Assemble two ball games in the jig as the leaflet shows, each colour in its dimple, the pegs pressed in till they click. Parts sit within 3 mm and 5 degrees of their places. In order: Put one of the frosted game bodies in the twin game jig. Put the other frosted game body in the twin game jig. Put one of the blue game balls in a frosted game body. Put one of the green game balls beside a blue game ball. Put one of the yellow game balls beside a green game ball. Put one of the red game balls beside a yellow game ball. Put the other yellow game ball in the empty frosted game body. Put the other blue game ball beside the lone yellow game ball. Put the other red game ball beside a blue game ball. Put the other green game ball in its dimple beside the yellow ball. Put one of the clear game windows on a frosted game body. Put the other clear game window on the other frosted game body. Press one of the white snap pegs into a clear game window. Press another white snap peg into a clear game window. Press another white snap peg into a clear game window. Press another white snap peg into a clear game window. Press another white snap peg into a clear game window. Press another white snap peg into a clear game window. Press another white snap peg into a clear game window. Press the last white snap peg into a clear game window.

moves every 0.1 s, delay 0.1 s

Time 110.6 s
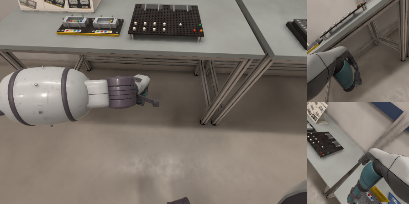C557 R630516384500600501471499596119t521486652i530630654m506630655e668527272 L488629342502600507481508402000t525455633i527429635m509445582e372559281 E483557

L488444502501501500500e488463495
L488445501e487464493
L488444502e488464492
L489445502500501500500e488465491
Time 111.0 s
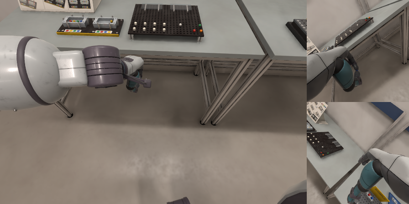C557 R630516384500600501471499596119t521486652i530630654m506630655e668528272 L483606342502600509480509402000t525455633i527429635m509445582e366544279 E483557

L488445503501501500500e490465490
L486446506e490466489
L483450514t500497499e490469488
L479457523500501500500e490476487
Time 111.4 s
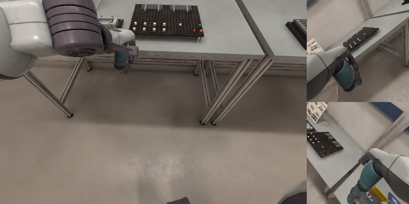C557 R630516384500600501471499596119t521486652i530630654m506630655e668527272 L478583344502599510479510403000t525455633i527429635m509445582e361530274 E483557

L475466534i500502499e492482489
L472478542501501499500t500498499m500501502e495491492
L474487543e497498496
L476492539m500500502e498500498
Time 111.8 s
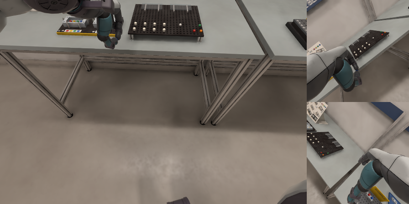C557 R630516384500600501471499596119t521486652i530630654m506630655e668528273 L468571359503599511478511403000t524455633i527429635m509445583e359522270 E483557

L482494531502501500500t500497499m500500501e500500500
L487496523i501503499
L492498513m500500499
Lt501496498i501504498m500500498
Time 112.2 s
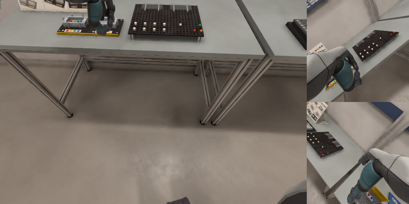C557 R630516384500600501471499596119t521486652i530630654m506630655e668528272 L461568371503599512477512404000t524455633i527429636m509445584e359522270 E483557

L500500501t501498499i500503499
L500500500501500500500i500502499m500500501
L500500500
Lm500500502
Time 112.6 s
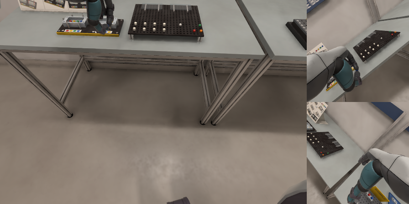C557 R630516384500600501471499596119t521486652i530630654m506630655e668528272 L460568372503599513477513404000t524455633i527429636m509445583e359522270 E483557

E498491
E493468
E486436
E480412
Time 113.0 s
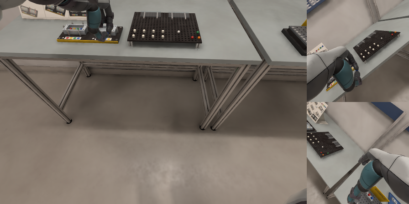C553 R627517385500600501469499595119t521486652i530630654m506630655e667529274 L458569370503599513478513403000t524455633i527429636m509445584e358523267 E482554

E479408
E483427
hold
hold
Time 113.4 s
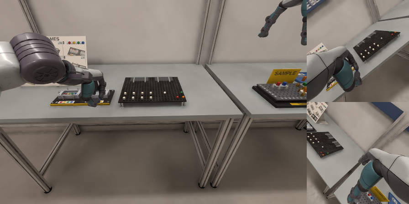C533 R615524391500600501462499592119t521486652i530630654m506630655e663536283 L447576362502599513486513402000t524455633i527429636m509445584e356530252 E477533

hold
hold
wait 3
B503500500
B512500500
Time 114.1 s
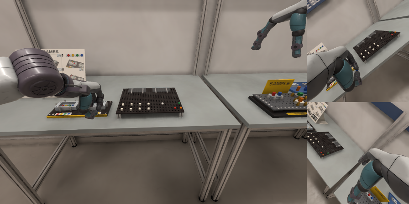C531 R613525391500600501461499592119t521486652i530630654m506630655e663537284 L446577361502599513487513402000t524455633i527429636m509445584e356531250 E477531

B526500500
B539500500
B551500500
B559500501
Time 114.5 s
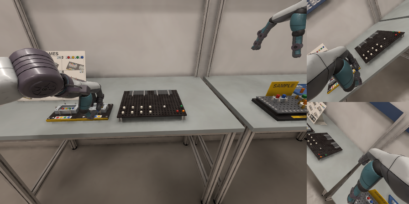C530 R613525392500600502461498592119t521486652i530630654m506630655e662537286 L446577362502599514487514402000t524455633i527429636m509445584e355532251 E477531

B564500501
B565500500
B563500500
B558500500
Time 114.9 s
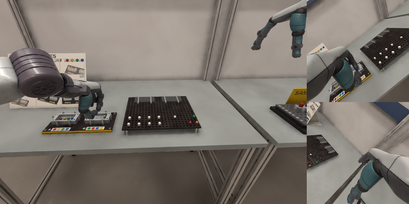C531 R613525391500600501461499592119t521486652i530630654m506630655e663537284 L446577361502599513487513402000t524455633i527429636m509445584e356531250 E477531

B551500501
B541500500
B528500500
B514500500
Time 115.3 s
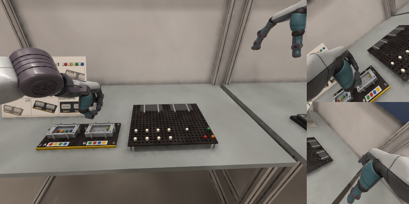C531 R613526391500600500461500592119t521486652i530630654m506630655e663536283 L446577361502599513487513402000t524455633i527429636m509445584e356531249 E477531

hold
hold
hold
hold
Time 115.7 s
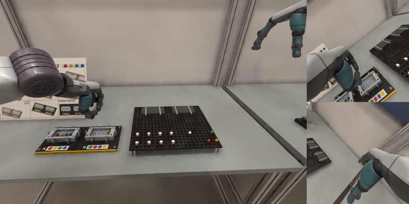C531 R613525391500600501461499592119t521486652i530630654m506630655e663536284 L446577361502599513487513402000t524455633i527429636m509445584e355531250 E477531

hold
hold
hold
hold
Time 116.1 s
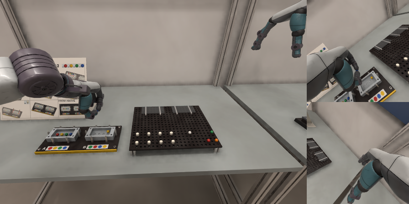C531 R613525391500600501461499592119t521486652i530630654m506630655e663537284 L446577361502599513487513402000t524455633i527429636m509445584e356531250 E477531

hold
hold
L501507501
L502516502
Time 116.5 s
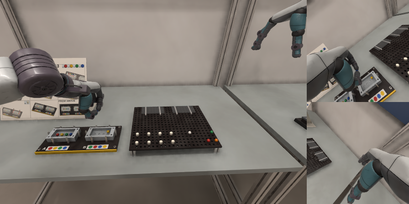C531 R613525391500600501461499592119t521486652i530630654m506630655e663537284 L446577361502599513487513402000t524455633i527429636m509445584e356531250 E477531

L503528504
L502536505e502517505
L502539503e501518503
L502534502501501500500e501517502
